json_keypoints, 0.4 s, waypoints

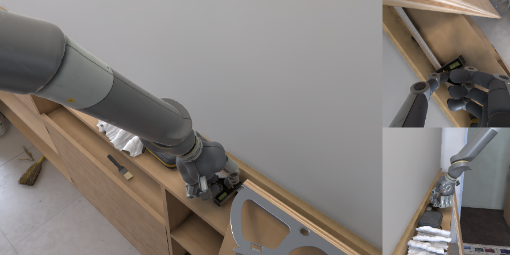R 146 663 37, 20 46 -86, -54 -68 -49, 0, tips 0 -7 178, 30 14 132, 0 15 132, -30 14 132. Camera 433 315 683, -54 45 -71, 64 77 0
{"arm": {"points": [121.5, 607.2, 140.2, 151.4, 669.3, 41.4, 140.5, 655.7, 31.6], "thumb": [0.0, -7.4, 178.0], "index": [30.3, 14.3, 132.5], "middle": [0.0, 14.8, 132.2], "ring": [-30.3, 14.4, 132.3]}}

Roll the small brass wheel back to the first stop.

{"arm": {"points": [145.3, 603.2, 121.7, 159.2, 666.5, 20.3, 147.0, 652.9, 12.1], "thumb": [0.0, 5.4, 175.4], "index": [30.3, 13.8, 132.1], "middle": [0.0, 14.6, 132.0], "ring": [-30.3, 14.1, 133.1]}}
